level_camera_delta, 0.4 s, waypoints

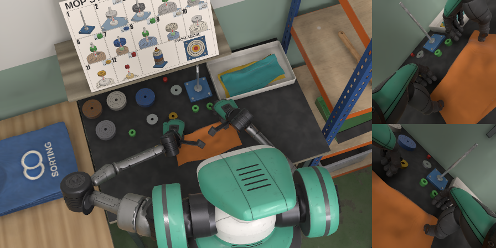R 65 1676 768, -1 100 3, -45 -4 89, 52, tips 15 14 125, 21 80 125, 4 81 126, -13 81 122, -28 83 109. L -89 1684 701, 1 100 2, -6 3 -100, 51, tips 15 -14 124, 21 -80 125, 4 -81 125, -13 -80 122, -27 -82 109. Base. Camera 1709, -4 91 41, 100 4 0

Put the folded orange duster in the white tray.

R498515500500500500499t500500500i500500500m500500500r500500500l500500500 L500504500t500500500i500500500m500500500r500500500l500500500 B500500500
